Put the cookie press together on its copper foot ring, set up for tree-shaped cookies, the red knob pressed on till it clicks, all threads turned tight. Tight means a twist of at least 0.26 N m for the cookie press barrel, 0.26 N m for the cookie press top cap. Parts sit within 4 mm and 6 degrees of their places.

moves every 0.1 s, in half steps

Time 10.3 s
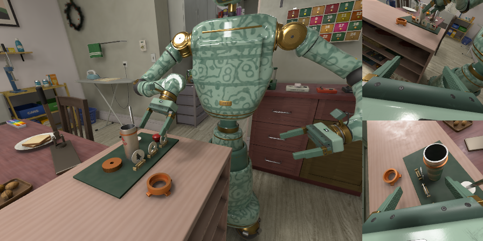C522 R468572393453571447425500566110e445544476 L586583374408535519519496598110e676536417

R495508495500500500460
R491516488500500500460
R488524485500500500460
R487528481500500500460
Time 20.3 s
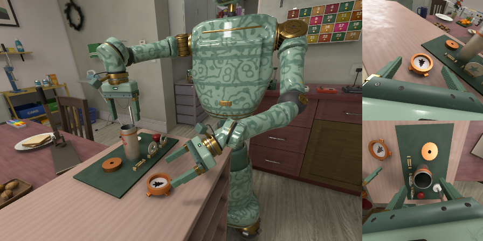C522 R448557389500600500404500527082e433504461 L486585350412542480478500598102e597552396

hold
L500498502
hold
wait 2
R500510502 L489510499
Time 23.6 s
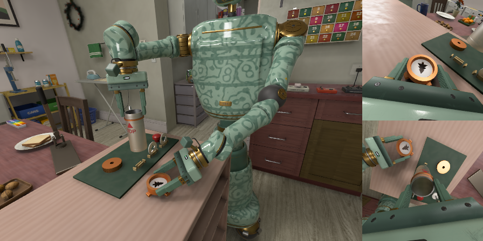C522 R462548374499600496402498481055e442502445 L476594348412542480478500598071e580547399

R581514397493438506500
R576528402493442506500
R555544426493454504500
R532550455495468503500
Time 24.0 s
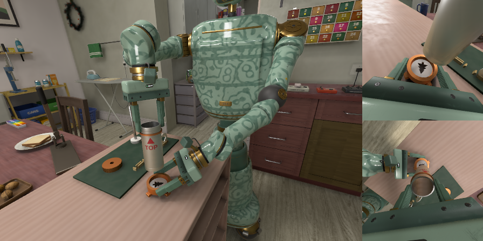C522 R477553354498600491418494444055e460506429 L476594348411542480478500598071e580547399

R512540481497482503500
R504522493
R500510500
hold
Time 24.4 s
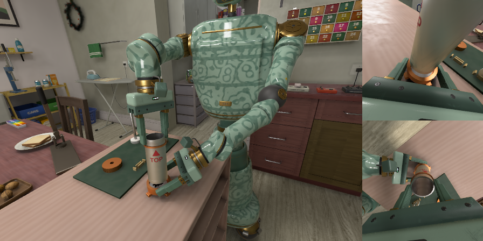C522 R479559351498599490423492437055e463510427 L476594348411542480478500598071e580547399

hold
hold
hold
R498504500500494500500
R498510499500488500500
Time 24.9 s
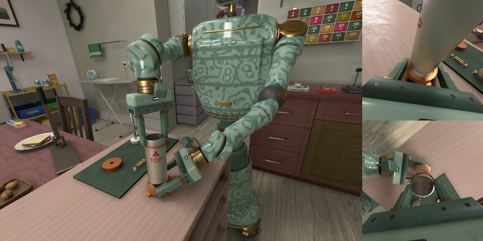C522 R479559351498599490423492436055e463510428 L476594348411542480478500598071e580547399

R500514500500490500500
R500512502
R501506506500496500500
R502502508500496500500
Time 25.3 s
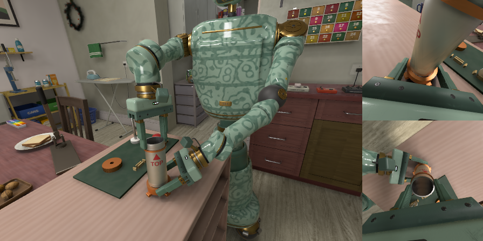C522 R479562352499599490427492432055e463512428 L476594348411542480478500598071e580547399

R502500508502496500500
R501500506504500499500
R500502498508506498500
R500504494510510498500
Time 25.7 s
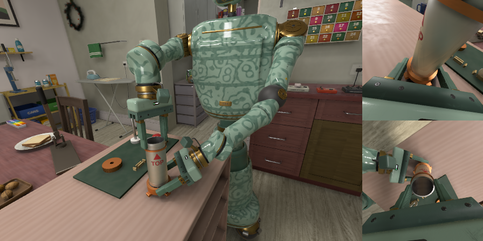C522 R478562352499600492427493432055e464511428 L476594348411542480478500598071e580547399

R501504489512514497500
R501504487511518495500
R499502488507516496500
R500502492506514499500
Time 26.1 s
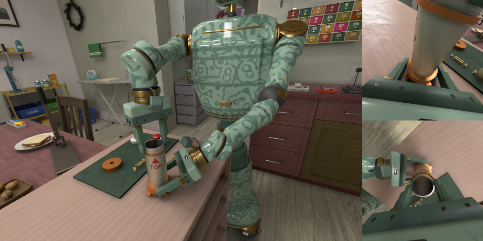C522 R478563350500600499420500441055e472509423 L476594348412542480478500598071e580547399

hold
hold
hold
R500500500500524500500
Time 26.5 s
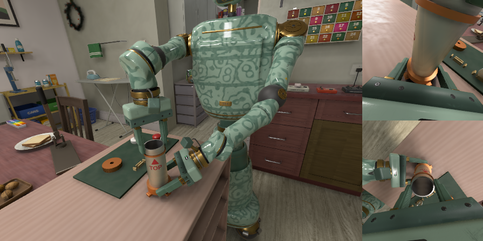C522 R478563349501600501418501443055e474508421 L476594348411542481478498598071e580547399

R500500500500550500500
R500500500500580500500
R500502500499604502500e494494501
R500502500499616502500
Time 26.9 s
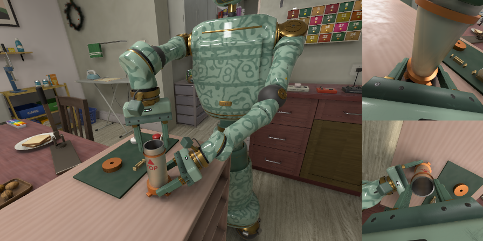C522 R478563349501600500400501493055e474508422 L476594348411542481478498598071e580547399

R500500500500618502500
R500500500500618502500
R500500500500618502500
R500500500500616502500
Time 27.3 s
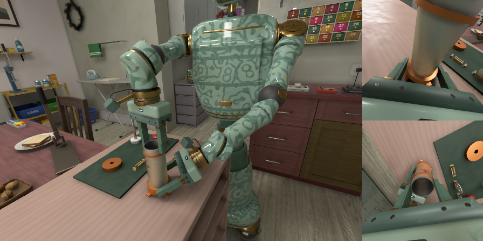C522 R478563349500600500428501570055e473507422 L476594348411542481478498598071e580547399

R500500500500618502500e501490498
R500500500500618502500
R500500502500618502500
R500500502500616502500
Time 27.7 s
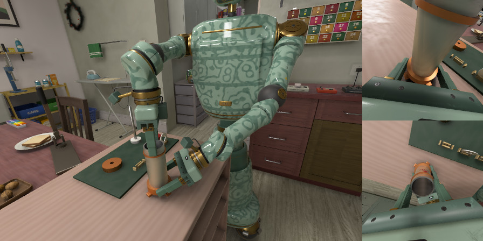C522 R478563349499600500504501600055e473505422 L476594348411542481478498598071e580547399

R500500500502618500500
R500500500502616500500e510488498
R502500500500618500500
R502500500500616500500
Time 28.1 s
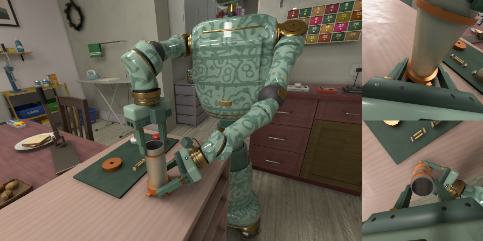C522 R478564349499600501577500564055e474504421 L476594348411542481478499598071e580546399

R502500500500618500500
R500500500500616500500
R500500500500616500500e501490498
R500500500500618502500
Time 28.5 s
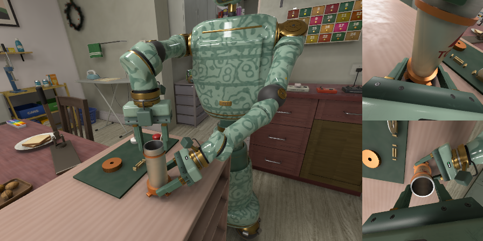C522 R478564349500600501599500485055e474502421 L476594348411542481478499598071e580546399

R500500500500618502500
R500500500500616502500
R500500502500618502500
R500500502500618502500
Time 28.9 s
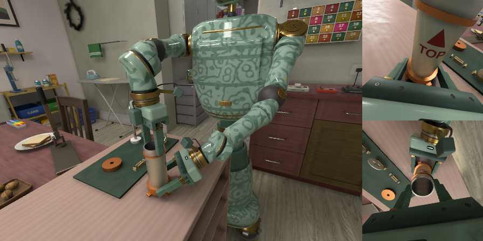C522 R478564349501600501554500416055e474501421 L476594348411542481478498598071e580547399

R500500502500616502500e498488500
R500500502500616502500
R500500502502614501500
R502500501502600500500
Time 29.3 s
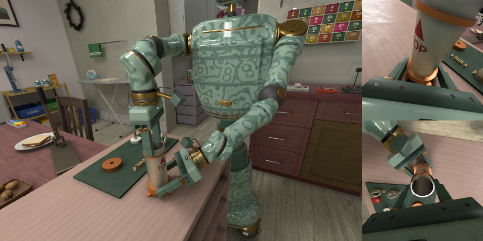C522 R478564349500600500473500404055e474499421 L476594348411542481478498598071e580546399

R502500501500582500500
R502500501500556500500
R502500500500534500519
R502500500500516500500
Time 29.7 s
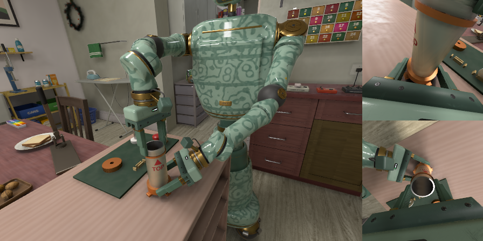C522 R478564349500600500435500424070e473499421 L476594348411542481478499598071e580546399

hold
R500498502
R500498502500496500500
R500498502500476500500
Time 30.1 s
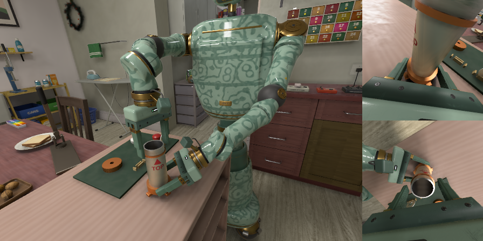C522 R478564349500600500433500425074e473499421 L476594348411542481478500598071e580546399

R500498500500450500500e502498500
R500498500500420500500
R500498500500396500500
R500500502500386498500
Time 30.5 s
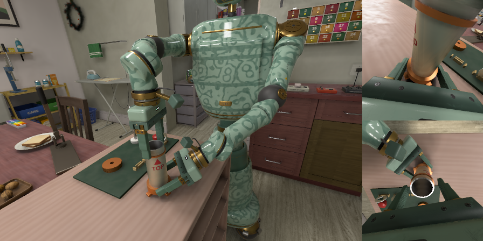C522 R478564349500600500480500402074e474499421 L476594348411542481478499598071e580547399

R499500502500382500500
R500500500500384500500
R500498500500382500500e506502499
R500500500500382500500
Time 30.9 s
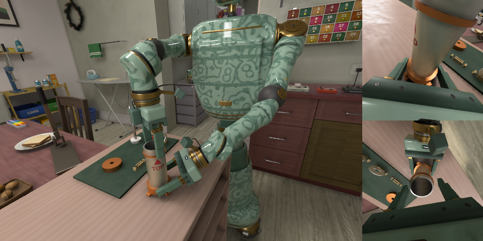C522 R478564349500600501560500420074e474501421 L476594348411542481478499598071e580547399

R500498502500382500500
R502500501500382500500
R500500500500382500500
R500500500500384500500
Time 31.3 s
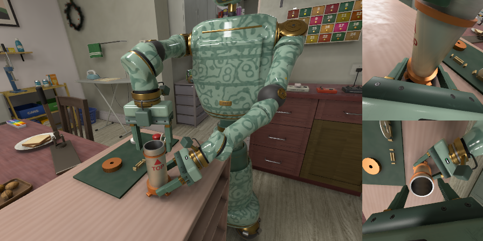C522 R478564349499600501600501492074e474503421 L476594348411542481478499598071e580546399

R500498502500382500500
R500498502500384498500e494502501
R500498502500384498500
R500498500500382500500
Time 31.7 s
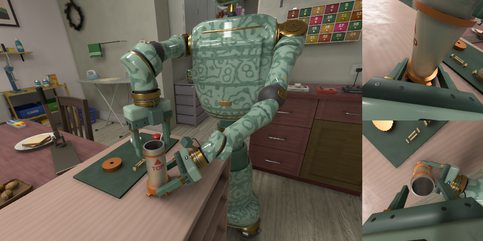C522 R478564349500600500572500569074e473504421 L476594348411542480478499598071e580547399

R500500500500384500500
R500500502500382500500
R500500502500382500500
R500498500500384500500e500502502
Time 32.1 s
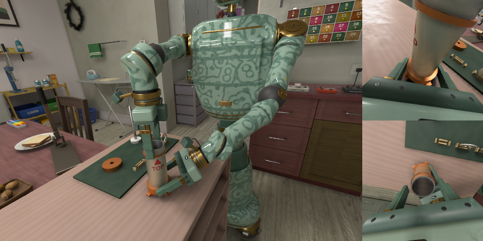C522 R478564349500600500496500600074e474506421 L476594348411542481478499598071e580547399

R500498500500384498500
R500498500500382498500
R500500502500382500500
R500500502500384500500
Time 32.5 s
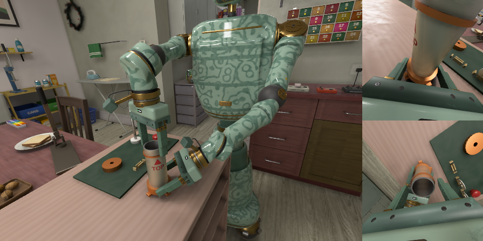C522 R478564349500600501422500563074e474507421 L476594348411542481478499598071e580547399

R500500500500384500500e502502501
R500500500500384498500
R502498500500386498500
R500500502500398500500
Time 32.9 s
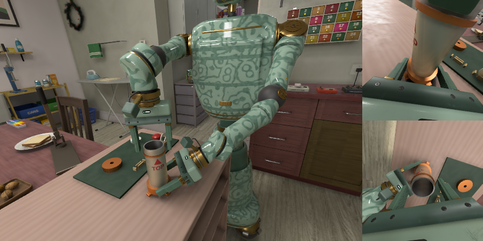C522 R478564349500600501401500485074e475508421 L476594348411542480478499598071e580547399

R500498500498416500500
R500500502500444500500
R500500502500468500460
R500500500500484500460
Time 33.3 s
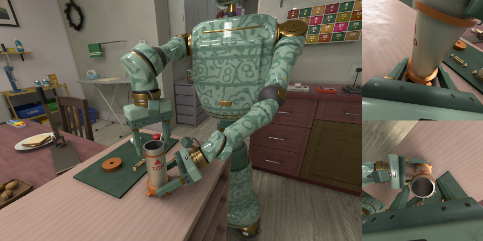C522 R478564349500600501417500444055e475509421 L476594348411542480478499598071e580547399

R500498500500492500460
R500498500500496500490
R500498500500500500490
R500498500500500500490
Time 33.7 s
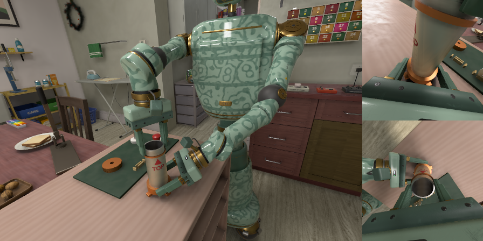C522 R478564349500600501419500441055e475509421 L476594348412542481478499598071e580547399

hold
hold
hold
R500498502498524500500
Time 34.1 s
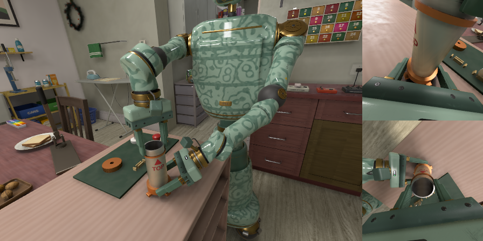C522 R478564349500600501419500442055e475509421 L476594348412542481478499598071e580547399

R500498502498552500500e490494501
R500498500500582500500
R500498500500602500500
R500498500500614502500
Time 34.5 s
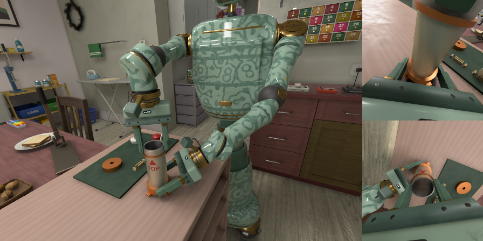C522 R478564349500600500400500500055e474508421 L476594348411542481478499598071e580547399

R500498502500616502500
R500498502500618502500
R500498502500616502500e498490499
R500498502500618502500
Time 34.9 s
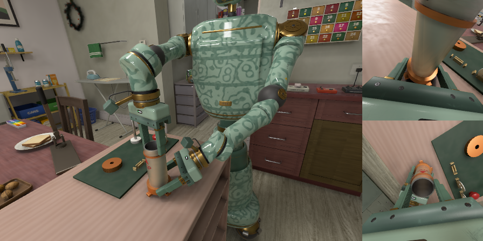C522 R478564349501600500434501575055e474507422 L476594348411542481478499598071e580547399

R500498502500618502500
R500498502502616501500
R500498500502616501500
R502498501502618501500
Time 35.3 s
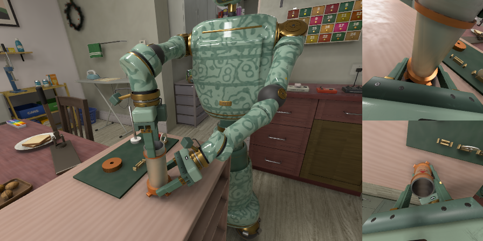C522 R478564349501600500512500599055e473506422 L476594348411542481478498598071e580546399

R502498501502618501500e503488497
R500498502502618501500
R500498502502616500500
R502498501502618500500
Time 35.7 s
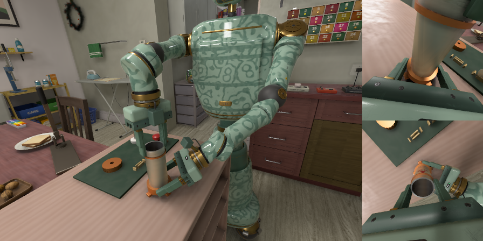C522 R478565349500600500582500557055e473504421 L476594348411542481478498598071e580547399

R502498501502618500500
R502498501500618500500
R502498501500618500500e501488498
R502498500500616500500
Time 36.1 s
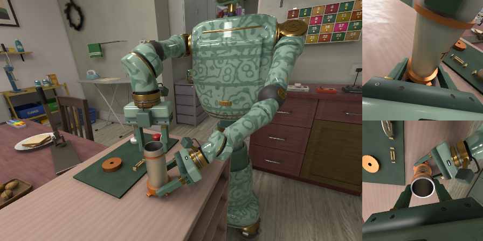C522 R478565349500600500597500476055e473503421 L476594348411542481478499598071e580546399

R502498500500616500500
R502498500500618500500
R500498500500620500500
R500498500500622500490e501488498
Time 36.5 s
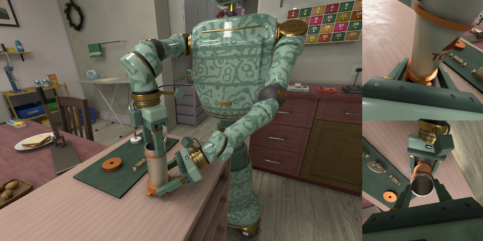C522 R478565349500600501548500413056e474502421 L476594348411542482480499598071e580546399

R502500500500622502490
R502500500500622502490
R502500501500618500500
R504502499498608499500
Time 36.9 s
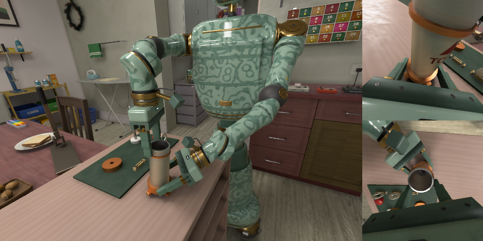C522 R477564350499600500468500405052e473500421 L477593348411542482479498598072e580546399

R507504496500586498490
R509506496500560498490
R509508496500536498460
R507510496500518498490
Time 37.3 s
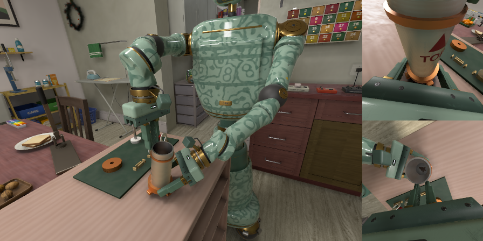C522 R477562350499600501435500424006e473498421 L477593347411542480477499597073e581546399

R509520496500506498486
hold
hold
hold
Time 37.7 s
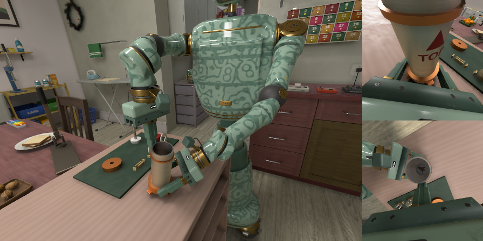C522 R477562349499600500434499425000e473498421 L477593347412542479477500597073e581547399

R500502498500500500500 L500502498500500500500
hold
hold
L500502502502500500500
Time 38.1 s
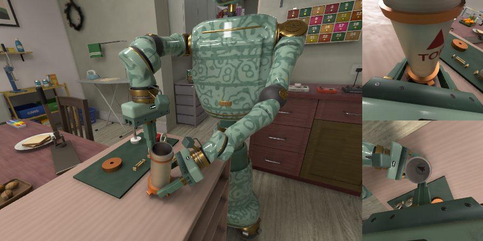C522 R477562349499600500434499425000e473498421 L477593347412542479477500597073e581547398

hold
hold
hold
R500498500500498500540
R500490502500498500540
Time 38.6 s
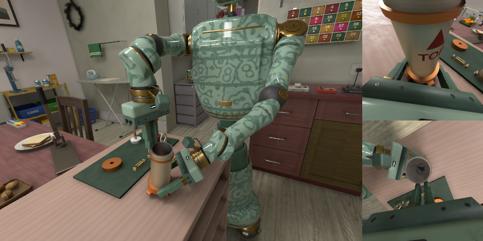C522 R477562349499600500434499425024e473498421 L477593347412542479477500597073e581547399

R502480501500496498540
R504472501500492498540
R506472499500488498533
R506480499500490498500
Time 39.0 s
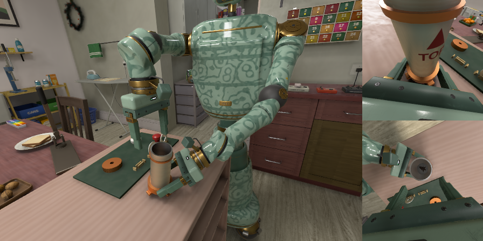C522 R478557349500600500439500421082e472495421 L477593347412542479477500597073e581547399

R504490499
hold
hold
hold
L500500502500500498500
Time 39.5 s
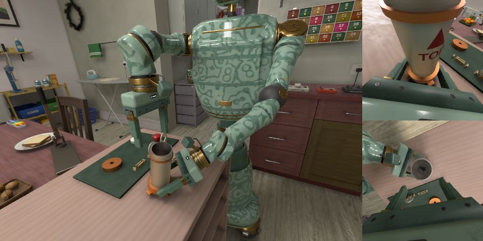C522 R478556349500600500439500421082e472495421 L477593347412542479477500597073e581547399

L501500506497500497500
L504500507494500493500
R500498502500498500497 L505500511491500490500
R503498503500486500497 L504498515488500486500
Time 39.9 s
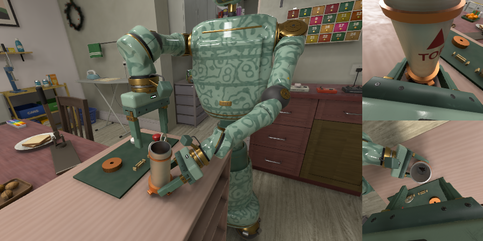C522 R478556349500600500440500420079e472495421 L477594348414546478477505597073e583547397

R503496503500470500500 L504496515486500485500
R502496508500442500500 L502494514486500487500
R502496510500418500500 L502494510489500488500
R505494511500400500500 L504496507492500494500
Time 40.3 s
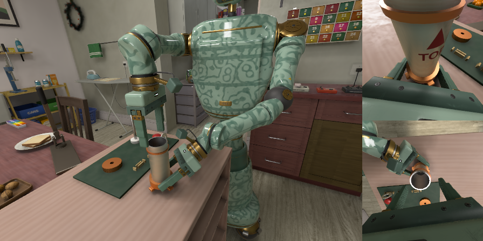C522 R479555350500600500474500403079e470495422 L478593351419552473478516596073e585548397

R504494509500394500500 L503496503495500497500
R504494509500400500500
R504496509500414500500e489500507
R502496508500440500500
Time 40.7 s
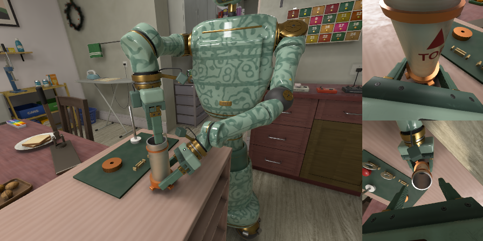C522 R479555352500600500543500410079e468497423 L478593351420553472479519596073e586549398

R503496503500464500500
hold
R502500501500496500500
hold
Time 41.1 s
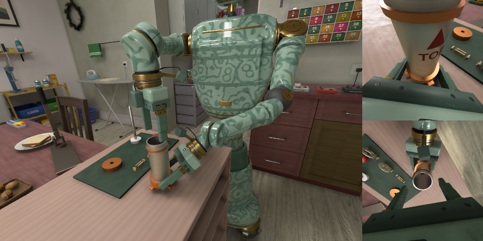C522 R480554352500600500557500418079e467497424 L478593351420552472479518596073e586549398

hold
R500508502
R500518502
R502530501
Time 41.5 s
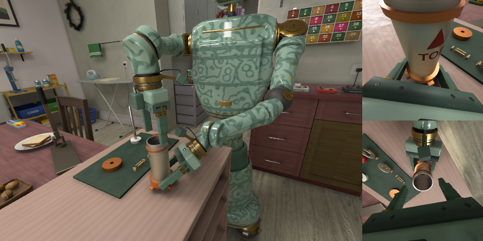C522 R480556352500600501557500418079e467498424 L478593351420552472479518596073e586549398

R502534500
R502528500
R500514502
R500504502
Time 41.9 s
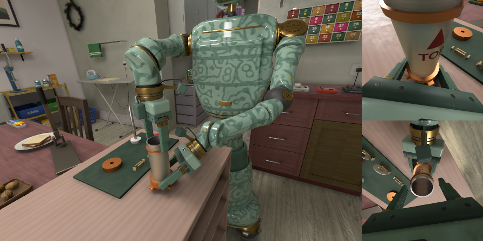C522 R480562352500600501557500418079e468501423 L478593351420552472479518596073e586549398

hold
hold
R500500502500500500460
R500500502500500500460
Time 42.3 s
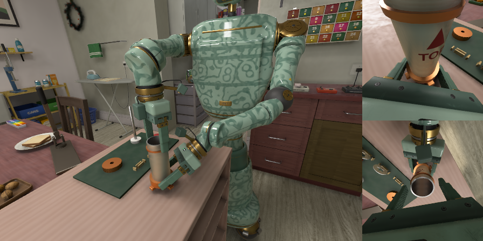C522 R480562352500600500557500418068e468501423 L478593351420552472479518596073e586549398

R500500502500500500460
R500500500500500500490
R500500500500500500490
R500500502500500500490
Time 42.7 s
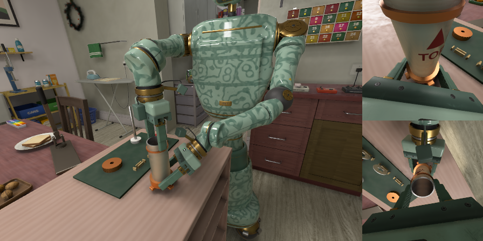C522 R480562352500600501557500418055e468501423 L478593351420553472479518596073e586549398

L500496502498500500500
hold
hold
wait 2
L500498502498500500513
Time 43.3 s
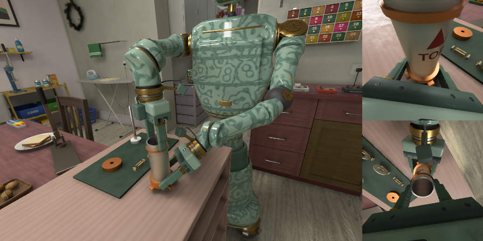C522 R480562352500600501557500418055e468501423 L478593351420553472479518596073e586549398

hold
hold
R502496500
L502500501502500500500
